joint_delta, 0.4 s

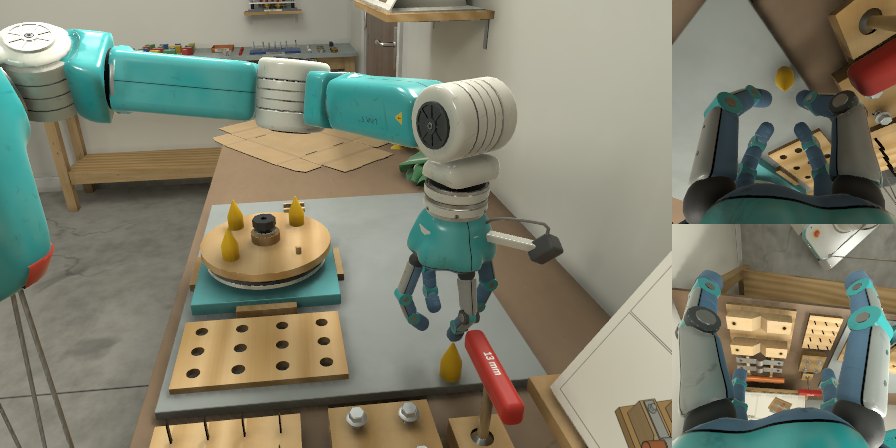R joints 116 50 -77 96 121 -96 -17, 405 -111 320, 0 0 -100, 0 100 0, 126, tips 0 -73 123, 72 0 123, 0 72 123, -72 0 123. L joints 67 53 -52 70 -101 97 -16, 563 358 88, -1 0 -100, 73 -68 -1, 35, tips 0 24 123, 24 0 123, 0 -24 123, -24 0 123. Torso joints 444. Base. Camera 715 -79 425, -49 75 -45, 84 54 -2

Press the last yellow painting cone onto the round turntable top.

R500500500500500500500500 L510476491444487483469501t500500500i500500500m500500500r500500500 B500500500
